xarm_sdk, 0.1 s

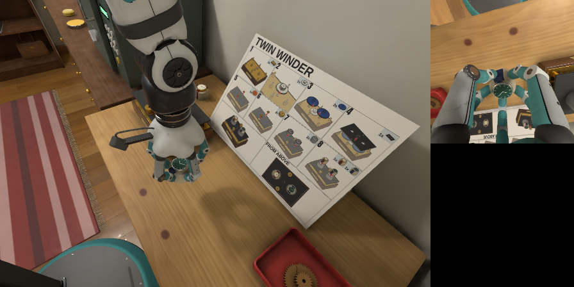R 469 31 105, 0 0 -100, 85 53 0, 44, tips 0 -29 146, 29 -9 146, 18 25 146, -17 24 146, -28 -9 146. Camera 396 -240 505, 33 57 -76, 89 -45 5
arm.set_servo_cartesian([468.6, 30.6, 105.1, 179.9, 0.2, 121.9])
arm.set_gripper_position(235)
arm.move_thumb(0.0, -29.2, 146.4)
arm.move_index(28.6, -9.4, 145.9)
arm.move_middle(17.8, 24.7, 146.4)
arm.move_ring(-17.3, 24.4, 146.2)
arm.move_little(-27.8, -9.0, 146.0)

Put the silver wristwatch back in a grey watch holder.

arm.set_servo_cartesian([482.8, 72.4, 140.0, 179.9, 0.0, 120.0])
arm.set_gripper_position(154)
arm.move_thumb(0.0, -15.4, 140.8)
arm.move_index(11.6, -3.6, 138.5)
arm.move_middle(6.3, 9.2, 137.8)
arm.move_ring(-6.0, 9.0, 137.7)
arm.move_little(-10.8, -3.5, 137.7)
